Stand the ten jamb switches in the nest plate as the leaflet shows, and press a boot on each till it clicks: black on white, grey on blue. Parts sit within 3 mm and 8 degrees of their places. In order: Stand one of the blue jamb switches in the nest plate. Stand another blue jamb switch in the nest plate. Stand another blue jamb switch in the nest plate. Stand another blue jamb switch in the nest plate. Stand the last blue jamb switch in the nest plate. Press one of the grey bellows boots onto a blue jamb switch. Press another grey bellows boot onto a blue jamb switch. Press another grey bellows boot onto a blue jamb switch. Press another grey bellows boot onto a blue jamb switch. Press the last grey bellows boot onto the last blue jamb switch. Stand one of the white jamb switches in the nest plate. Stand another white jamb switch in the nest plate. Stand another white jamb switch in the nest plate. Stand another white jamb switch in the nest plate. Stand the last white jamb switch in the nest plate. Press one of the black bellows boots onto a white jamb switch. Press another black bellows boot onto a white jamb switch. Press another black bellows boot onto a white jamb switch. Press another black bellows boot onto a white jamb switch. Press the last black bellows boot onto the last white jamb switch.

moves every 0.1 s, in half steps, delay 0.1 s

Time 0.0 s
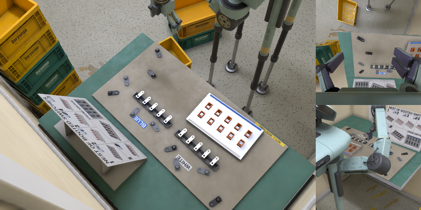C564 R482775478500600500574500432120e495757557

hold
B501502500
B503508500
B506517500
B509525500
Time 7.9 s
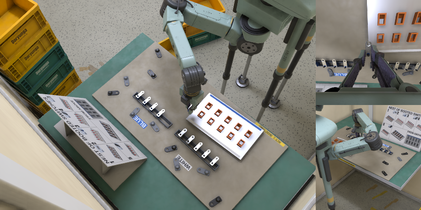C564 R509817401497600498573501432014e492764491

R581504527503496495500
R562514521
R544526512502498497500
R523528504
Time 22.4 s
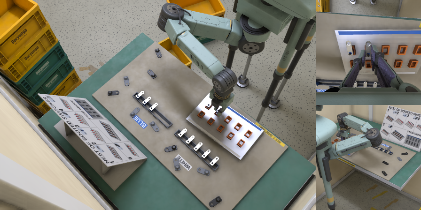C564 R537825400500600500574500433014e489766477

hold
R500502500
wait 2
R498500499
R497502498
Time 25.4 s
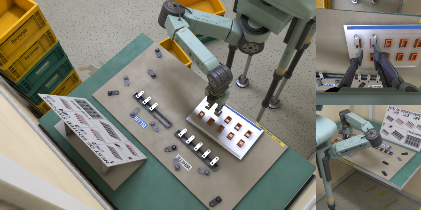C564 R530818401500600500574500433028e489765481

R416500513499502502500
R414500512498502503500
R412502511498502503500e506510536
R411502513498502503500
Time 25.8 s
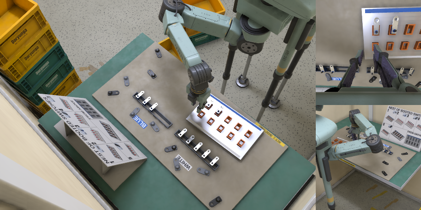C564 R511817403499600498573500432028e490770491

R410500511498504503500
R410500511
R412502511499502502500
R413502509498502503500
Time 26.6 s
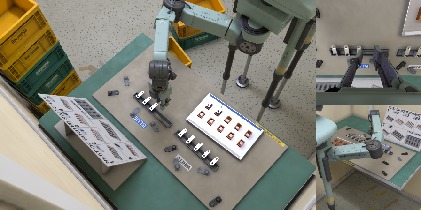C564 R473818408496600496571500429028e490775498

R463544499499502502500
R486546496
R498538496
R501528498
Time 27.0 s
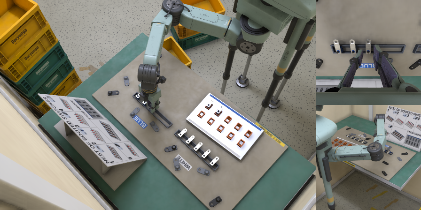C564 R464827409496600496570500428028e489780498

R500514500
hold
R500500500
hold
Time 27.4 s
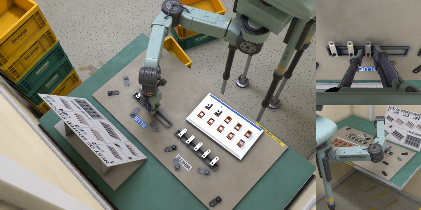C564 R464831409495600496570500429028e489782498

R501500498499500502480
hold
R500500500
hold
hold
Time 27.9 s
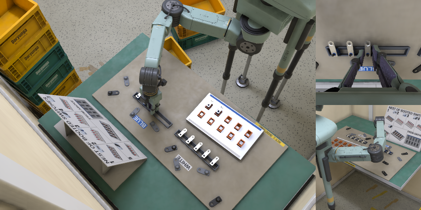C564 R464831408495600495570500429018e489782498

hold
hold
hold
hold
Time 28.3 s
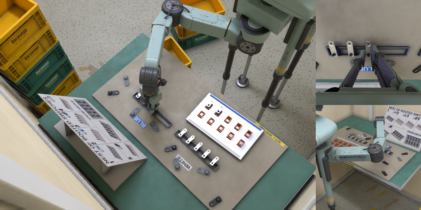C564 R464831408495600495570500429014e489782498

hold
R502490501
R502476501
R501460503
R505450503
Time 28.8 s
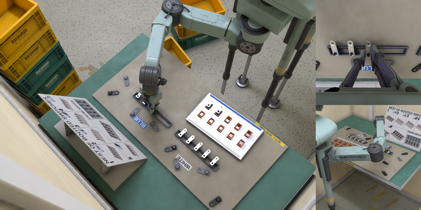C564 R464828409494600495570500428014e489781498

R522448499501500498500
R544452493
R565470488503498499500
R581488485504498498500
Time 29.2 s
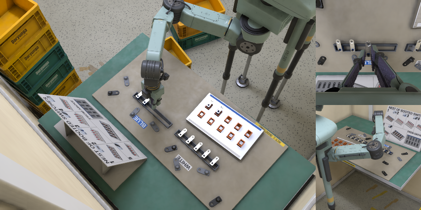C564 R469818408495600495570500428014e490775498

R589500483502498497500
R587502482
R589500483502498497500
R590500481502496497500
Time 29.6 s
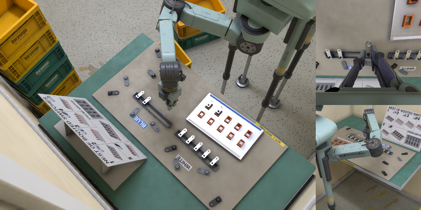C564 R487816405496600497571501429014e490773496

R592502482
R587502482501498498500
R587500482502498497500
R587500479
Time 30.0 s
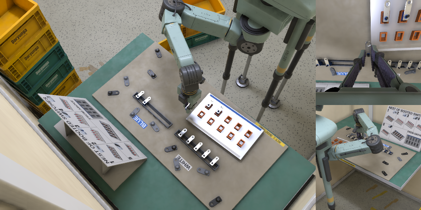C564 R506817401496600498572501431014e490770490

R586500481502498497500
R587498482e502476453
R584498484501496498500e505474452
R584498484e503478448
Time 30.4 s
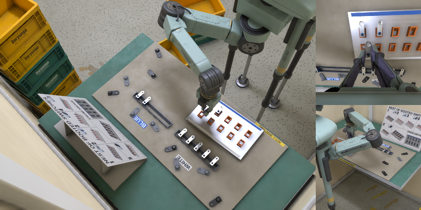C564 R525817397498600499573501432014e489765479

R585500483500498496500e504478442
R577502483500498496500e501498436
R557516487e492528442
R533532492e491534460
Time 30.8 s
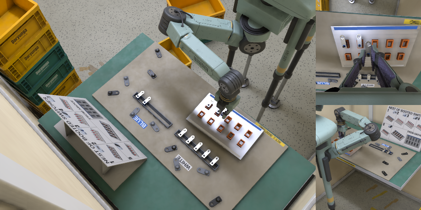C564 R541816394499600500574501433014e490761467

R512534495
R501528498500500500500
R498514499
hold
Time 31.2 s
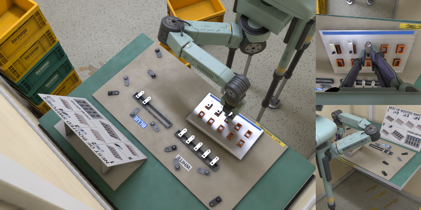C564 R547823392500600500575500433014e489766461

hold
R500500500
hold
R500502500
R500504500
R500506500
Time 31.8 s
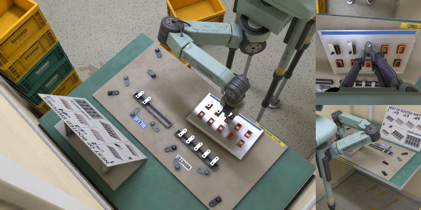C564 R547824392500600500575500434014e489767461

R501506498
R501506498
R500506500
R498506499
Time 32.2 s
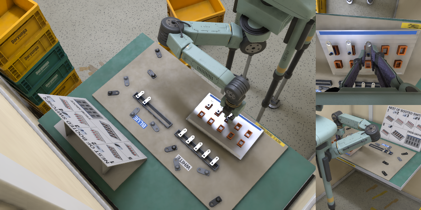C564 R547825392500600500575500434014e488767461

R498506499
hold
hold
hold
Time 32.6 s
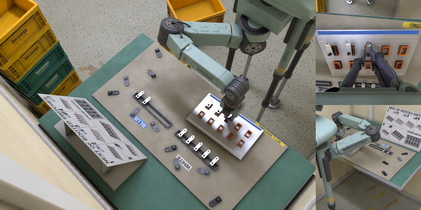C564 R547826392500600500575500434014e488768461

hold
R497500501
R499502502
R500504500
R500506500
R500506500
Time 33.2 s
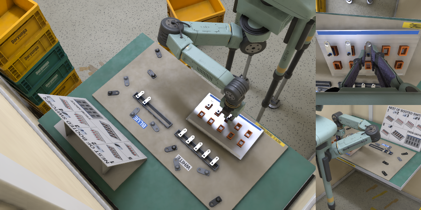C564 R547826392500600500575500434014e488768461

hold
R500504500
hold
hold
R500502500500500500514
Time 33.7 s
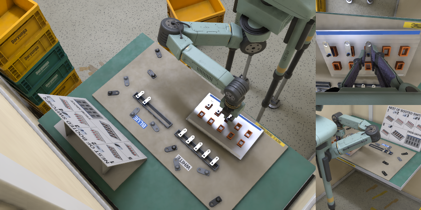C564 R547827392500600500575500434014e488768461

hold
hold
hold
hold
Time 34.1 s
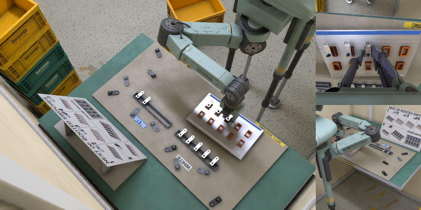C564 R547827392500600500575500434028e488768461

hold
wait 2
R500490500
R500478500
R496464502
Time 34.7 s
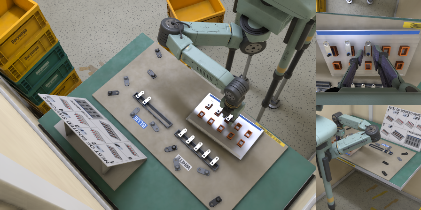C564 R547826392500600500575500434028e488768461

R491456504
R466464510
R439480517500502500500
R421492523499502502500
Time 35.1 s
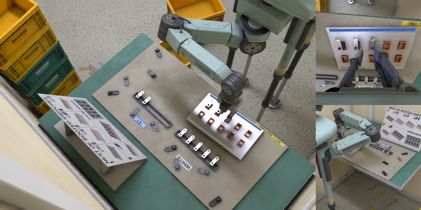C564 R542818393500600500575500433028e489766464

R416498524499502502500
R416500524499502502500
R416502524499502502500
R414500523
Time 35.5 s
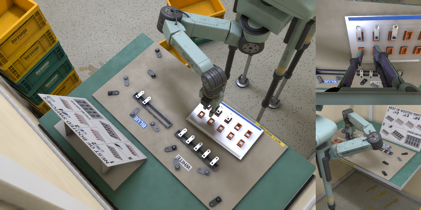C564 R524818399499600498574499432028e487771479

R414500523501502503500
R412500522500502504500e515490553
R414502523498502503500e520474553
R411500524e516486547
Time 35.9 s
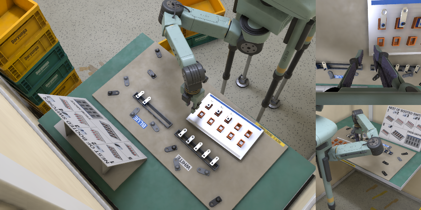C564 R505818404498600498573500431028e489774491

R411498524499502502500
R411500524499504502500
R414498523
R414500523498502503500
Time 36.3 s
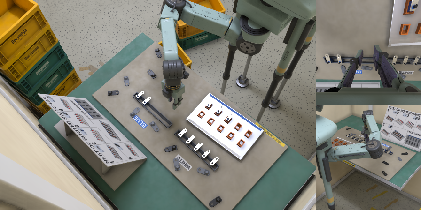C564 R486818409498600497571500430028e491774499

R414502523
R413502525
R419504524498502503500
R426516519
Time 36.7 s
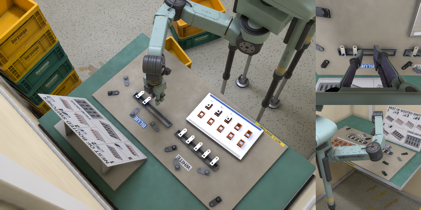C564 R468818414497600496571499429028e492776502

R440530515
R464544506501502503500
R486550501
R498540499
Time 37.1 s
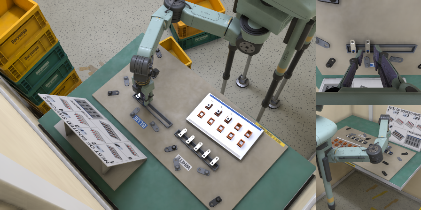C564 R457825417496600496570500428028e491780503

R499528497
R499514497
hold
hold
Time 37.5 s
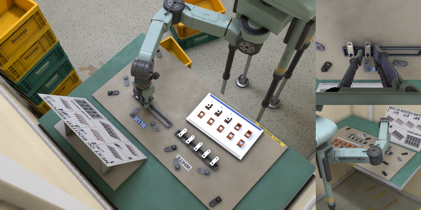C564 R457830417495600496570500428028e491783503

R500500500500500500480
hold
hold
hold
hold
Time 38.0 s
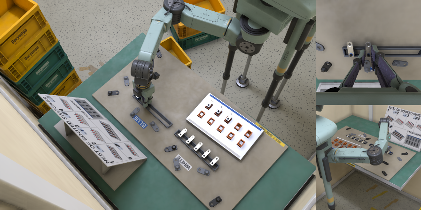C564 R457830417495600496570500428014e491783503

hold
hold
hold
hold
